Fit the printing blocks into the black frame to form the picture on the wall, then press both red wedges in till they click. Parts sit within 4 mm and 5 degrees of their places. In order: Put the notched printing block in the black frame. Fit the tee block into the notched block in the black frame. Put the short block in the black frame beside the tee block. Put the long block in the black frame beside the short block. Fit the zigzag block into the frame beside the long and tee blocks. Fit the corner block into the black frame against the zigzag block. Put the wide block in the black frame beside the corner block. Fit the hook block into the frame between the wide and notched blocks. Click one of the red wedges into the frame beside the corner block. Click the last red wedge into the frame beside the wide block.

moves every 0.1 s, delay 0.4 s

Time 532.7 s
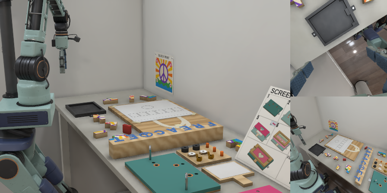C514 R392593756499600498515498401138e392486678

hold
B502498503
B508492512
B517484524
B524478535
B529473542
B532470546
B533470546
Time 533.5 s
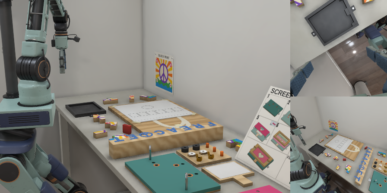C514 R392593755499600497517498402138e393486678

B531472544
B528475540
B521481531
B513489519
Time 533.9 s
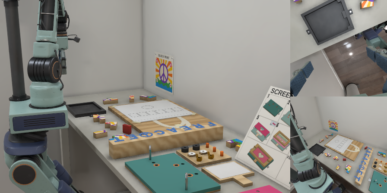C514 R393593747500600497530498405138e404486671

B505496507
hold
hold
hold
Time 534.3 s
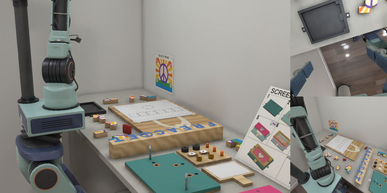C514 R396593740500600498541498409138e416486665

hold
R507501496500500500460
R515502492500500500460
R527503496500500500460
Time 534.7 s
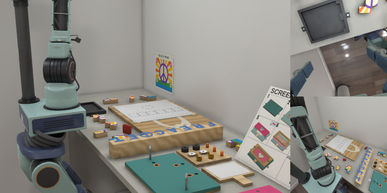C514 R395593740500600497541498409138e416486665

R538504501500499500460
R549506495500499500460
R556506484500499500460
R559505476500499500460
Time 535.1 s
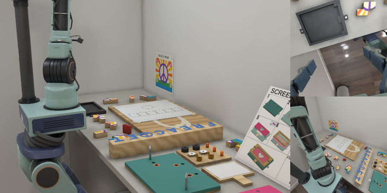C514 R402593738500600498541498409112e417485663

R559506473500499500473
R561507468
R562507462
R556506457500499499500
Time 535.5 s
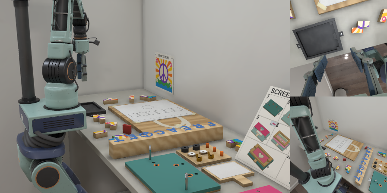C514 R423596734499600498542498409061e420484660

R552506453
R546506451500499499500
R542507449
R542507451499499499500
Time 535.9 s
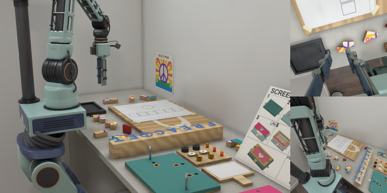C514 R449599720499600498543499410042e423483653

R544507455
R548507461499499499500
R552507465500499499500
R554508467
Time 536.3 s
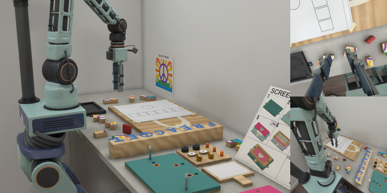C514 R472602696499600499545500411042e423482645

R554508468499499500500
R553508468
R553508467500499499500
R554508467
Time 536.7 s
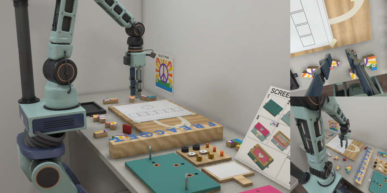C514 R495605680499600500546500411042e433483648

R553509468500499499500
R553510468
R553510468500499499500
R553509467
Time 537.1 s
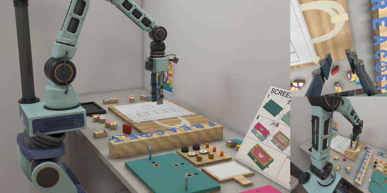C514 R519609665499600500547500412042e449489651

R553510468500499499500
R553511468
R553512468500499498500e539535490
R553513468
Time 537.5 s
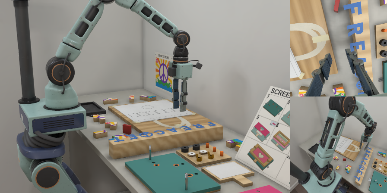C514 R539612653499600500548500412042e463496650

R553514469500499499500
R549516470
R542517475
R529515484
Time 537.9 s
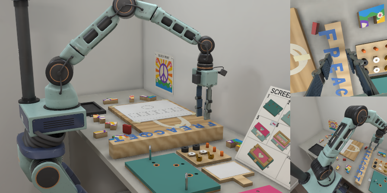C514 R563617639499600500550500413042e481510646

R516512492
R507506498
R502502500
hold
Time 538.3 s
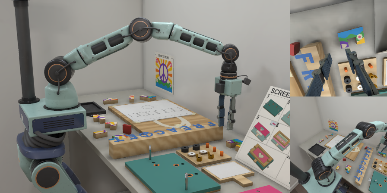C514 R582624626498600500550501414042e497532638

hold
hold
hold
R501503498
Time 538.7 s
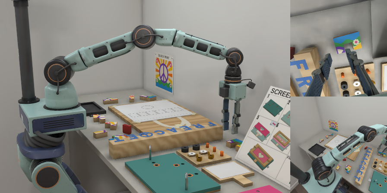C514 R585626625499600500550500414042e500539636

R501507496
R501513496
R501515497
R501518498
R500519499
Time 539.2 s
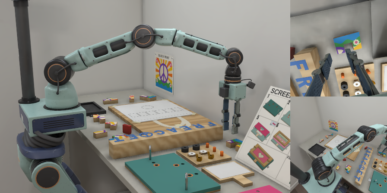C514 R585627625500600500550500414042e500540635

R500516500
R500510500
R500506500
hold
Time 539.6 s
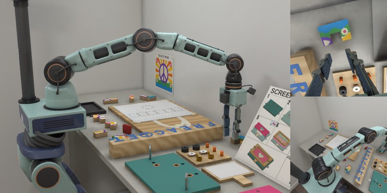C514 R586633623500600500550500414042e501543635

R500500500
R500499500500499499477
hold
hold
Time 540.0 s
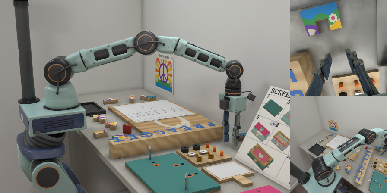C514 R586639623500600500550500413042e502545635

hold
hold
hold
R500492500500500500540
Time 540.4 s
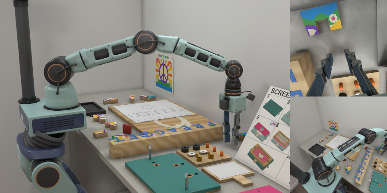C514 R586638623501600500551499414029e502544635

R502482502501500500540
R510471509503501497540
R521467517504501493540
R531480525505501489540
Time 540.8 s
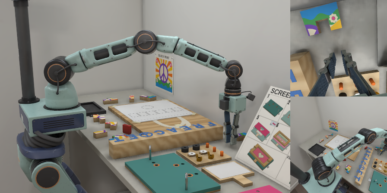C514 R586637623500600500551500414019e502543635

R535500530506501488540
R525513521505501491529
R513515510504501494500
R505509503
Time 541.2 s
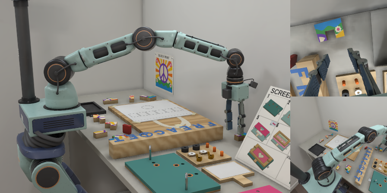C514 R594626630510599505550500413068e501541635

hold
R500501500
hold
R500501500
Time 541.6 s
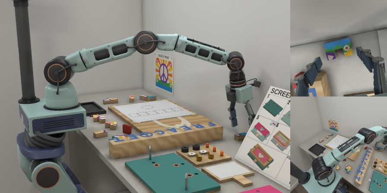C514 R601630637519598511549500413097e502544635

R500506500
R500511500
R499515500
R499515500
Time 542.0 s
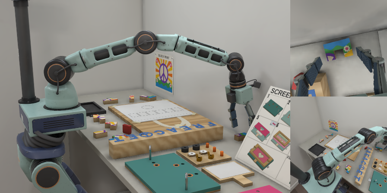C514 R601631637519597511549500413097e502544635

R500511500
R501508500
hold
hold
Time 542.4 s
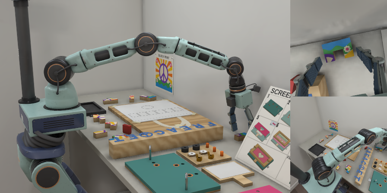C514 R601636637519598511549500413097e502546635

R499500500500500499477
hold
hold
hold
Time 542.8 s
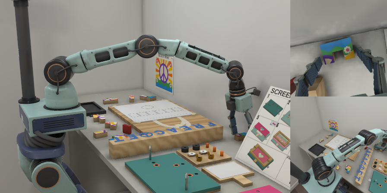C514 R601639637519597511549500413097e503548635

hold
hold
hold
hold
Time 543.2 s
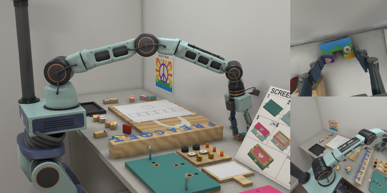C514 R601639637520597511549500413083e502546635

R500492500
R500481500
R498464501500499500500
R493453504500496500500
R479451511500486501500
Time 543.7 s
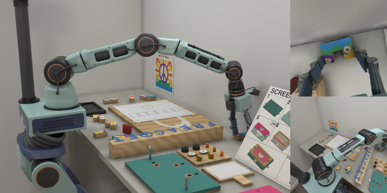C514 R601638637520597511549500413082e502546635

R464458519500475501500
R453475525500470500500
R445491529500469501500
R441499531500468501500e471462503
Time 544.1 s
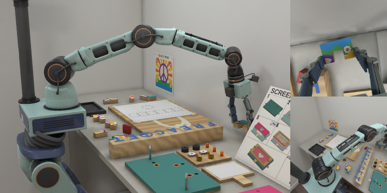C514 R596620639519597513557500418082e497533636

R441500530500469501500e472468503
R441500531501468501500e474472501
R442500530500469502500e475476500
R441500530500469502500e476479501
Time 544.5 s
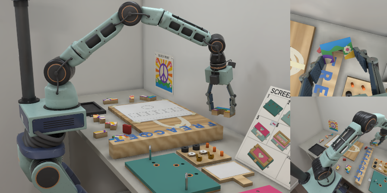C514 R574613650512597519588499452082e484512636

R441500530500468501500e476481503
R441500530501468501500
R441500530501469501500
R443500530500469501500
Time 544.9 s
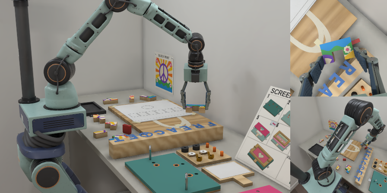C514 R551613662503597522600499491082e475503636

R442500530500469501500
R442500530500469501500
R442499530500469501500
R442499530500469501500
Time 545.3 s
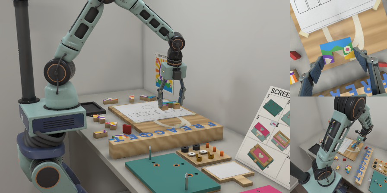C514 R522613676491598520590499544082e461493638

R443500529500469501500
R442500530500468501500
R443499530500469501500
R442499530501469501500
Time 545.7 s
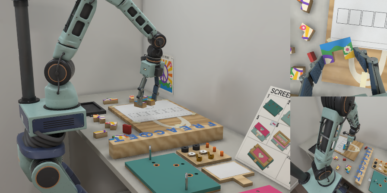C514 R496613689483598513560500580082e452489642

R443500529501470501500
R443501529500470501500
R444502529500470501500
R452509526501473501500
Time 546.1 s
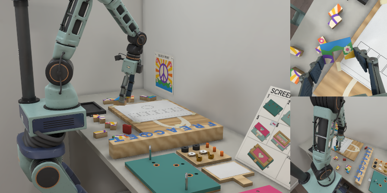C514 R473613700479598504522500598082e447487646

R463516520501478501500
R478519512501485502500
R491516505501492501500
R499509501500497500500
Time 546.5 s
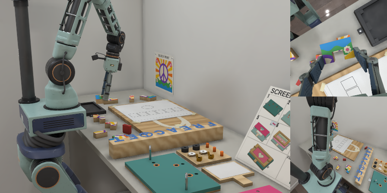C514 R448614712479598494476501597082e444487653

R501503500500499500500
hold
hold
hold
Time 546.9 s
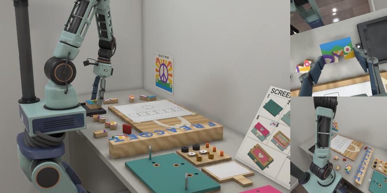C514 R440622716479597490456500590082e449491661

B499503500
B499507500
B499512500
B498517500
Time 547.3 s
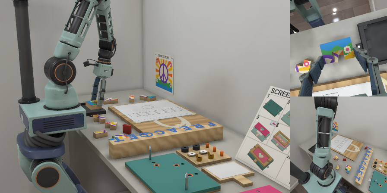C514 R440622716480597490456500590082e450491662

B497521500
B496525500
B496528500
B496531500
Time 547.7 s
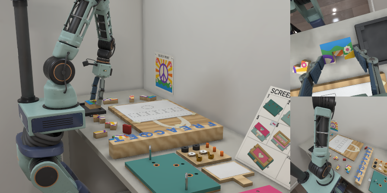C514 R437622720479597490456500590082e447491666

B496533500
B495535500
B495537500
B495536501
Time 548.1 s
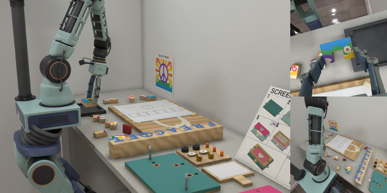C514 R431622730480597490456500590082e440491676

B495537501
B496535500
B496534500
B496531500
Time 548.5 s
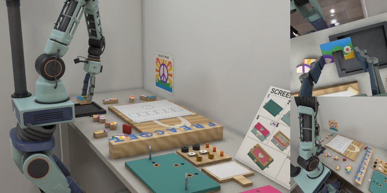C514 R423622742480597490456500590082e434491686

B496529500
B496525500
B497522500
B498518500
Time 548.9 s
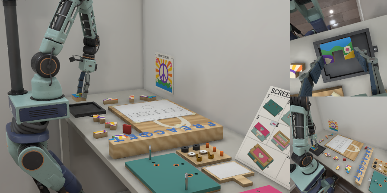C514 R414622755480597490456500590082e425491699

B498514500
B499508500
R500499499
hold
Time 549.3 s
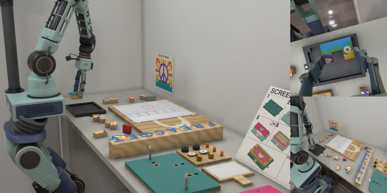C514 R408622764480597490456500590082e419491709

hold
hold
hold
R500504500
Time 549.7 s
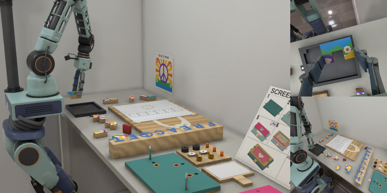C514 R407622767480597490456500590082e416491712

R500509500
R499516500
R499521500
R500518500
R500512500
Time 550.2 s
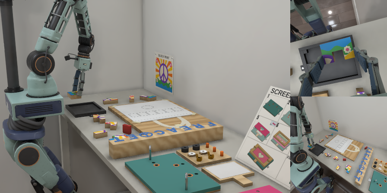C514 R407623767480597490456500590082e418492713

hold
R500501499
hold
hold
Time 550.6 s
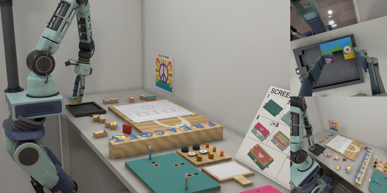C514 R407631767479597490456500590082e422496718

R500500501
R501501502
R501502502
R501503502
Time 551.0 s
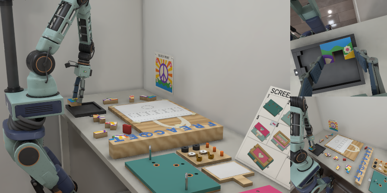C514 R406632767480597490456500590082e422496718

R501503503
R501501502
R501499501501500499500
R500500500
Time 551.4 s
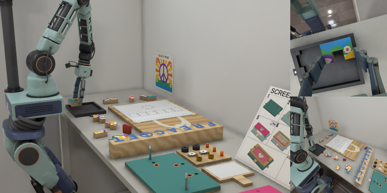C514 R407632767480597490456500590082e422497719

R500502500500500500500
R500504500
R500505500
R500505500
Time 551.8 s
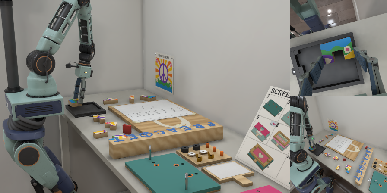C514 R407633768480598491456500590082e422497719

R499505500
R498506500
R498505500
R499505501
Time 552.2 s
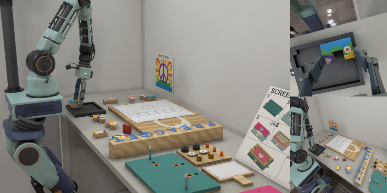C514 R407635768480598490456500590082e423498720

hold
R500501500
hold
hold
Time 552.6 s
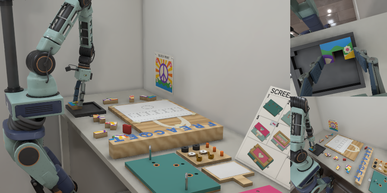C514 R407637768480598490456500590082e424499722

R500500500500500500510
R500500500500500500508
hold
hold
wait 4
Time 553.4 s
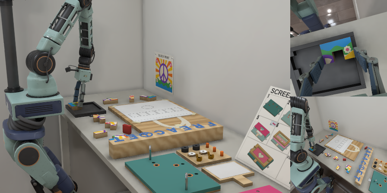C514 R407638768480598491456500590082e424499722

R500498500
R500490500
R503482502500504499507
R513476508501514498500
R523476515501526497500
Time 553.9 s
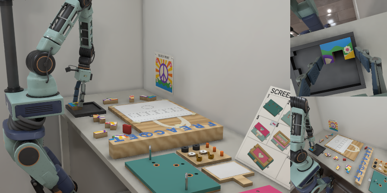C514 R407637768480598490456500590091e424499722

R533484522500538496500
R540493526499545494500
R543498527499548493500
R542500526498548493500
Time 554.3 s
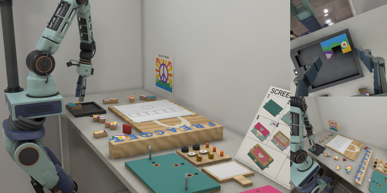C514 R412628772481598496476500597098e420494716

R543501527497548494500
R541503526496546495500
R537507523496543495500
R529511517496535496500
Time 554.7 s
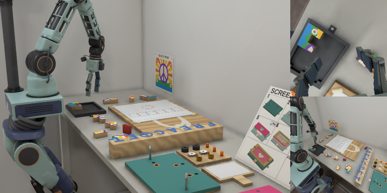C514 R428626782489599504538501593098e418494719

R517512510497524497500
R507510504499514498500
R501506501500506499500
R500502500
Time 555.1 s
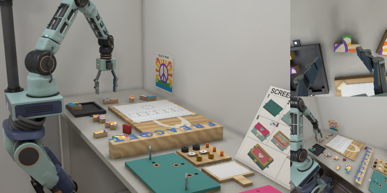C514 R446628794498600501590501544098e418502732

hold
hold
R501506501
R502512503
